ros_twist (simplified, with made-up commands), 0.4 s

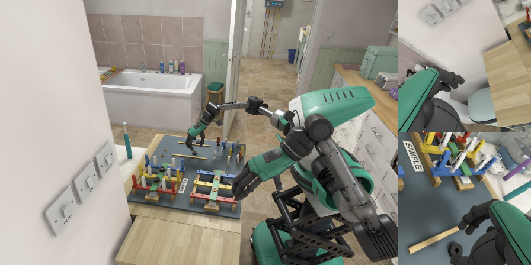R 586 -265 73, -1 0 -100, 93 36 0, 38, tips 15 20 124, 23 74 125, 6 73 125, -10 40 66, -22 39 59. L 472 346 365, 0 0 -100, -100 0 0, 96, tips 15 12 123, 21 -106 124, 4 -106 125, -13 -107 122, -28 -104 102. Base. Camera 671 795 831, -8 -84 -53, -100 9 1

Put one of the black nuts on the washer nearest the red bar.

right_twist: {linear: {x: 0.011, y: -0.031, z: -0.053}, angular: {x: 0.01, y: 0.01, z: 0.09}}
right_gripper: {position: 0.038}
right_thumb: {thumb_x: 0.000, thumb_y: 0.000, thumb_z: 0.000}
right_index: {index_x: 0.000, index_y: 0.000, index_z: 0.000}
right_middle: {middle_x: 0.000, middle_y: 0.000, middle_z: 0.000}
right_ring: {ring_x: 0.000, ring_y: 0.000, ring_z: 0.000}
right_little: {little_x: 0.000, little_y: 0.000, little_z: 0.000}
left_twist: {linear: {x: 0.000, y: 0.000, z: 0.000}, angular: {x: 0.00, y: 0.00, z: 0.00}}
left_gripper: {position: 0.096}
left_thumb: {thumb_x: 0.000, thumb_y: 0.000, thumb_z: 0.000}
left_index: {index_x: 0.000, index_y: 0.000, index_z: 0.000}
left_middle: {middle_x: 0.000, middle_y: 0.000, middle_z: 0.000}
left_ring: {ring_x: 0.000, ring_y: 0.000, ring_z: 0.000}
left_little: {little_x: 0.000, little_y: 0.000, little_z: 0.000}
cmd_vel: {linear: {x: 0.000, y: 0.000}, angular: {z: 0.000}}
